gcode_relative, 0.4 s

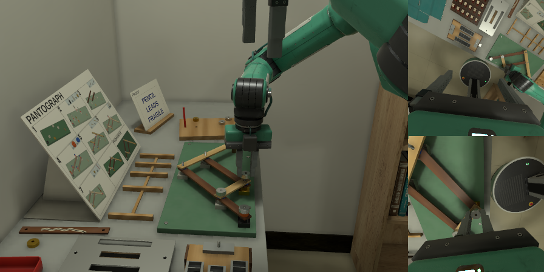R 421 -184 860, 1 -1 -100, -98 17 -1, 22. L 493 74 1237, 0 0 -100, 0 -100 0, 110. Base. Camera 723 698 1361, -20 -90 -40, -98 21 0

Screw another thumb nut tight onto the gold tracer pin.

T1 G91 G1 X2.9 Y0.3 Z0.2 A0.0 B0.0 C0.0 S0.0
T2 G91 G1 X-0.4 Y0.2 Z0.1
